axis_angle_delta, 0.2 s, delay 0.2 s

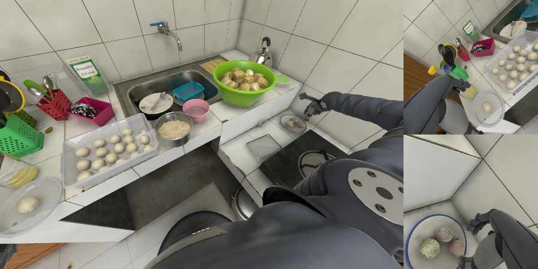R 382 -804 93, -1 -7 -100, 55 -83 5, 49, tips 15 15 124, 24 79 126, 6 79 125, -9 40 66, -21 39 60. L 322 351 423, 0 0 -100, -100 0 0, 96, tips 15 12 123, 21 -106 124, 4 -106 125, -13 -107 122, -28 -104 102. Head -24 52. Camera 119 -31 636, 56 -25 -79, -41 -91 0

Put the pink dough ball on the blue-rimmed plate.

right position: -0.1 3.3 7.4; rotation: 1.00 0.00 -0.05 3.0; gripper: 4.9; thumb: 0.0 0.0 0.0; index: 0.0 0.0 -0.1; middle: 0.0 0.0 0.0; ring: 0.0 0.0 0.0; little: 0.0 -0.1 -0.1
left position: 0.0 0.0 0.0
head: 0.1 0.0
